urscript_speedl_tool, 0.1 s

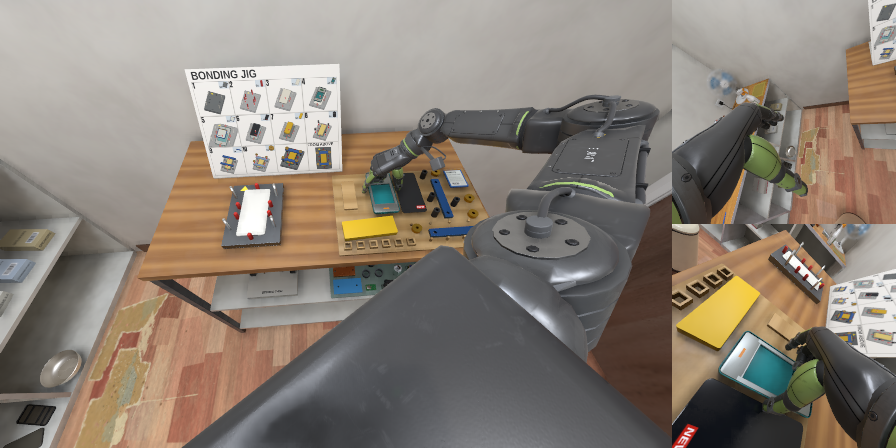R 136 552 495, -1 100 0, -100 -1 -9, 59, tips 15 -4 124, 15 97 125, 6 43 74, -10 40 66, -22 39 59. L -523 103 15, 0 100 0, 60 0 -80, 96, tips 15 12 123, 21 -106 124, 4 -106 125, -13 -107 122, -28 -104 102. Base. Head -37 56. Camera 581, 0 83 55, 100 0 0

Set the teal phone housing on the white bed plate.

speedl(in_tool([-0.001, 0.021, 0.005, 0.00, 0.00, 0.00]), a=5) # right
rq_move(96) # right
set_thumb([0.000, 0.000, 0.000]) # right
set_index([0.000, 0.000, 0.000]) # right
set_middle([0.000, 0.000, 0.000]) # right
set_ring([0.000, 0.000, 0.000]) # right
set_little([0.000, 0.000, 0.000]) # right
speedl(in_tool([0.000, 0.000, 0.000, 0.00, 0.00, 0.00]), a=5) # left
rq_move(0) # left
set_thumb([0.000, 0.000, 0.000]) # left
set_index([0.000, 0.000, 0.000]) # left
set_middle([0.000, 0.000, 0.000]) # left
set_ring([0.000, 0.000, 0.000]) # left
set_little([0.000, 0.000, 0.000]) # left
set_base([0.000, 0.000, 0.00])
set_head([0.00, 0.00])
